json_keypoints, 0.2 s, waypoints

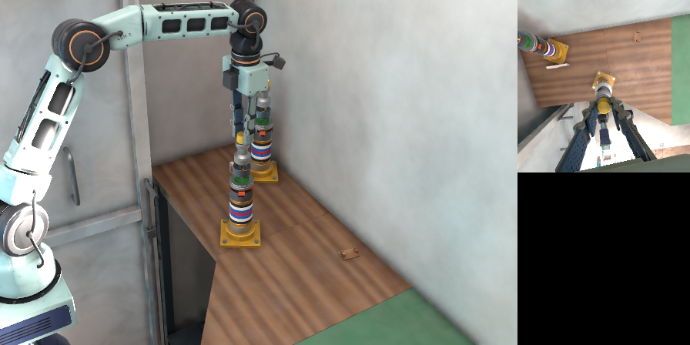R 580 58 317, -1 0 -100, 11 -99 0, 28. Base. Camera -77 -1026 1092, 45 69 -57, 85 -52 4
{"arm": {"points": [580.7, 58.4, 437.2, 577.2, 82.1, 317.2, 582.6, 34.5, 317.2]}, "base": [0.0, 0.0, 0.000]}

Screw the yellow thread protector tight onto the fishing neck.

{"arm": {"points": [581.1, 57.5, 437.9, 576.7, 85.8, 317.8, 583.1, 28.1, 318.0]}, "base": [0.4, 0.1, 0.000]}
